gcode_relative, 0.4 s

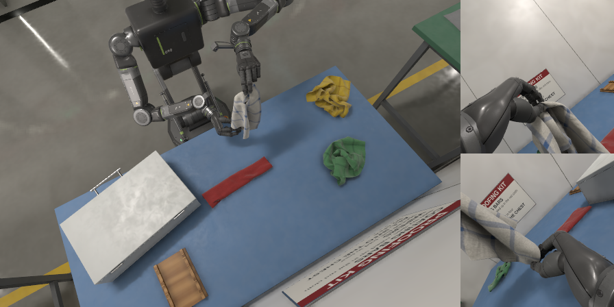R 551 78 964, 60 78 -15, 79 -61 0, 0, tips 14 37 125, 25 48 125, 7 50 126, -10 40 64, -21 39 58. L 556 122 1231, 71 -22 -67, -64 20 -74, 0, tips 19 -45 122, 25 -58 125, 6 -53 123, -10 -43 56, -22 -42 51. Base. Camera 1054 -152 2019, -36 12 -92, 46 88 -6

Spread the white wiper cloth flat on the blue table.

T1 G91 G1 X0.1 Y0.7 Z0.8
T1 M100 (thumb) 0.5 2.7 -1.8
T1 M100 (index) -0.7 -1.0 -1.0
T1 M100 (middle) 0.0 -1.3 -1.1
T1 M100 (ring) 0.1 -0.1 -4.5
T1 M100 (little) 0.7 1.1 -2.6
